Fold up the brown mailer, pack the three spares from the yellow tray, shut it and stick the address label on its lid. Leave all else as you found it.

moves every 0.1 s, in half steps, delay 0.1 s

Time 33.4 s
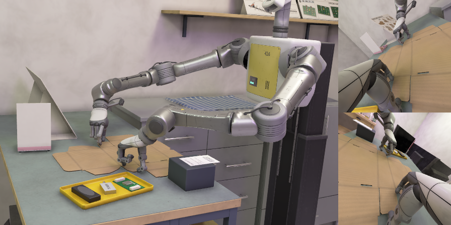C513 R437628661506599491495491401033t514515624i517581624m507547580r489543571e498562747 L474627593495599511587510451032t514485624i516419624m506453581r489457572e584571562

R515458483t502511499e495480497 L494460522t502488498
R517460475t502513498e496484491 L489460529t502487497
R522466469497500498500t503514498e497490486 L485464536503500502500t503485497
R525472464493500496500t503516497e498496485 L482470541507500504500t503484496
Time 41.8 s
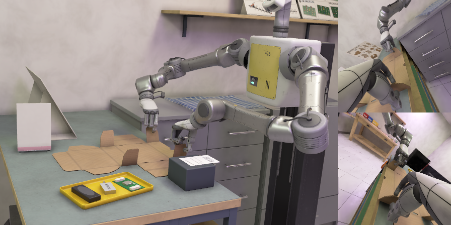C513 R488619681502599483526483405010t517532622i518570624m507547580r489543571e511561793 L518619625487599510566516427010t517469622i518430624m507454580r489457571e613576552

R503508495 L500508500m500499501
Rm500501503
hold
Rt500502500i500498500 Lt500498500i500502500
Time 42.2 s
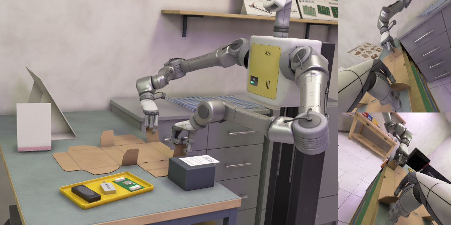C513 R488619680501599483525484405010t517532622i518570624m507547577r489543571e511561792 L518619625486598511566517427010t517469622i518430624m507453578r489457571e613576552

Rt501505500i501495500 Lt501495500i501505500
R502506501
Rt501505500i501495500m500500503 Lt501495500i501505500
Rt501505500i501495500 Lt501495500i500505500
Rt501505500i500495500 Lt501495500i500505500
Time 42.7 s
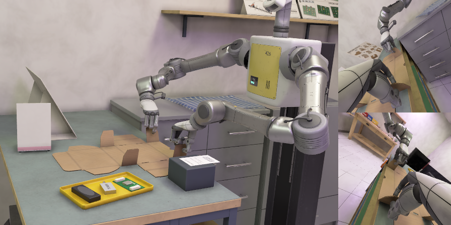C513 R488619680501599483525484405003t517537622i519565624m507547577r489543571e511561792 L518619625486598511566517427003t517464622i519435624m507453578r489457571e613576552

Rt501505500i500495500 Lt501495500i500505500
Rt500501500i500495500 Lt501495500i501505500
Rt500499500i501495500 Lt501495500i501505499
Rt500503499i500498499 Lt500498499i500502498m500500502
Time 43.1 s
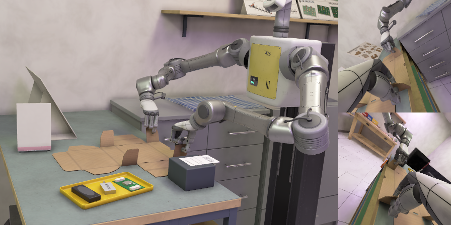C513 R488619680501599483525484405000t518540623i519560624m507546577r489543571e511561792 L518619625486598511566517427000t518458622i519440624m507453578r489457571e613577552

Rt501507498i501496497m500501501r500500499 Lt501494497i501506496m500499500r500500498
Rt501511496i501493495m500501498r500500497 Lt501490495i502510494m500500497r500500497
R505504503t501513495i502491494m500500497 L502504504t501489495m500500497r500500497
R512504515t501512495i502492495m500500497r500500497 L514502516t501489496i502510495m500500497r500500497
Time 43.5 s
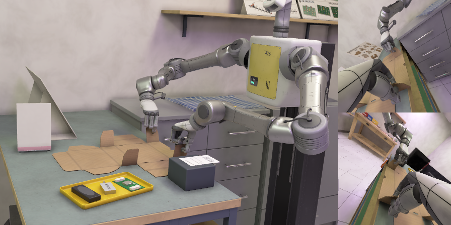C513 R488620680501599483525484405000t518541622i520557623m507547575r489543569e511561792 L518620625486598511566517427000t518457622i520442623m507453576r489457569e613577553

R523502528t501512495i502491495m500500497r500500497 L524502529t501489496i501510495m500500497r500500497
R521502539500498500500t501511496m500500497r500500497 L523502540t501490496m500500497r500500497
R513502543t501511496m500500497r500500497 L515502544500498500500t501490496m500500497r500499497
R501502545t501511496m500500497r500501497 L503502544
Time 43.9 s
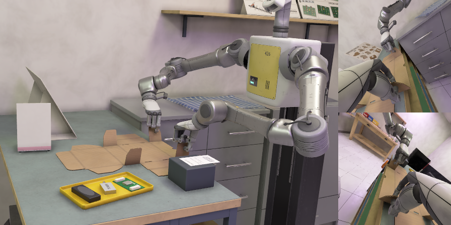C513 R491620685501599483526484405000t518543622i520558623m507547572r489543566e513560797 L521620630486598511566517427000t519456621i520442623m507453572r489457566e614579554

R492500544t501511495i501490495m500501497r500501497 L495502546t501490496m500500497r500499497
R486500543t501511495r500501497 L491502546
R485500544t501511495m500501498r500501498 L486502546
R483500543t501511495r500501498e509482520 L485500544t501490496m500499499r500499498
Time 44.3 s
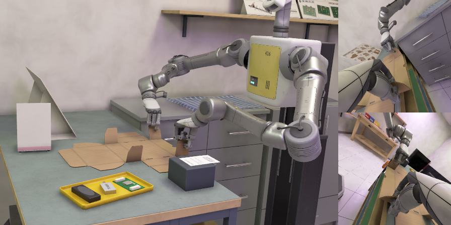C513 R489620695501599483526483405000t518542622i519558623m507548568r489545562e517557804 L520620640486598511567517427000t519456621i519442623m507453569r489455562e608586560

R482498541t501511495r500501499e507482516 L484500542500498500500
R489498526t501511495r500501499 L489500526
R496500510t501511495 L496500510
Rt501511495
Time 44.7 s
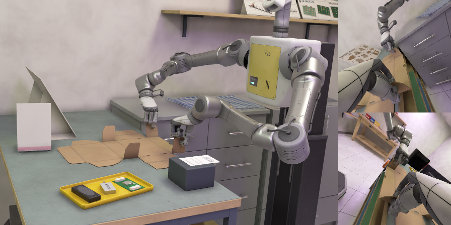C513 R486620701501599483526483405000t518542622i519558623m507548567r489546561e519554807 L517620647486599511567517428000t519456621i519442623m507452568r489454561e603589564

Rt501511495
Rt501511495
R502500501500500500500t501511495
Rt500508497i501493497 Lt500493498i501507497r500499500
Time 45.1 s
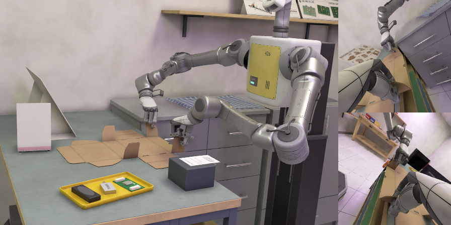C513 R486620701501599483526483405000t518542622i519558623m507548567r489546560e519554806 L517620647486598511567517428000t519456621i519442623m507452568r489454561e603589564

Rt500502499i500498499 Lt500498499i500502499r500499500
Rt500499500i500501500 Lt500501500i500499500r500501500
Lr500501500
Rt500499500i500501500 Lt500501500i500499500
Rt500499500i500501500 L502500501t500501500i500499500
Rt499496500i499504500 Lt499503500i499496500
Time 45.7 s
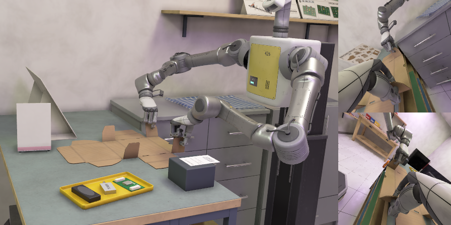C513 R486620702502599483526483405000t518541622i519559623m507548567r489546560e519554806 L517620647486599511567517428000t518458621i519440623m507452568r489455561e603589564

Rt499493500i499507500m500499504r500499504 Lt499508500i499492500m500501504r500501504
Rt499491500i499510501m500498507r500499506 Lt498511500i498490500m500501506r500501506
Rt498490500i498511501m500498508r500499507 Lt498512500i499489500m500500506r500502507
Rt498489500i498512500m499499507r500499506 Lt498512501i499489500m500500507r500501506
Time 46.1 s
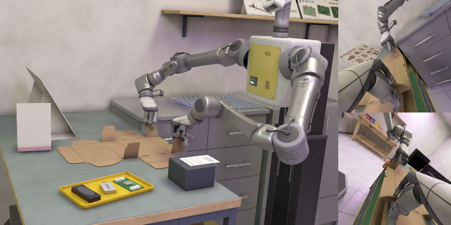C513 R486620701502599483526483405008t517533622i518568624m507547572r489545565e519554807 L517620647486599510567517428008t517467621i518431623m507453572r489456565e603589564

Rt498489500i498511500m499501506r500499505 Lt498511501i499489500m500500503r500500505
Rm500500503r500499503 L503500499m499500504r500500503
Rm500501504r500499502 Lm499500505
Rm500501504
